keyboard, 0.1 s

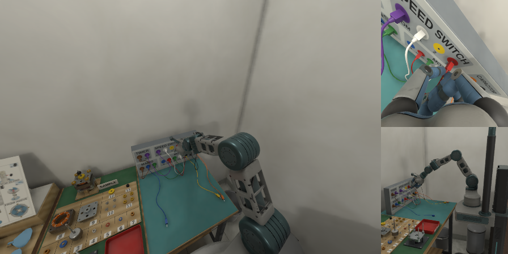R -71 583 683, -30 71 64, 90 0 43, 0, tips 0 -9 158, -23 0 94, 0 10 157, 17 0 122. Base. Camera 764, 0 51 86, 100 0 0

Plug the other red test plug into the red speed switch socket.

-
